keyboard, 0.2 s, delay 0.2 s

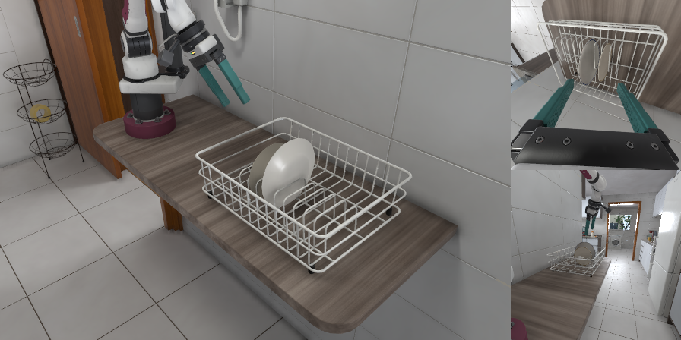R -52 358 838, 51 86 -9, -52 39 76, 80. Camera 1523, -1 54 84, 100 1 0

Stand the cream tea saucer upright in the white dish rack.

esc
